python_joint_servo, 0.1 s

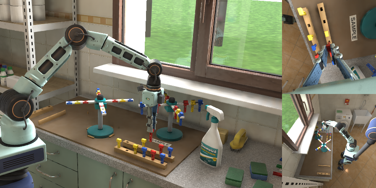R joints -4 43 -38 81 28 65 30, 566 -197 1050, 1 1 -100, 93 36 1, 13. Torso joints 430. Base. Camera -347 -1251 1695, 59 74 -33, 79 -61 4
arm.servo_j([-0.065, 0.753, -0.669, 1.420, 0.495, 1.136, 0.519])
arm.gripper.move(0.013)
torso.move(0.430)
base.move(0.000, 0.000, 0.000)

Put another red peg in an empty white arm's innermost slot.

arm.servo_j([-0.134, 0.650, -0.681, 1.464, 0.433, 1.178, 0.508])
arm.gripper.move(0.000)
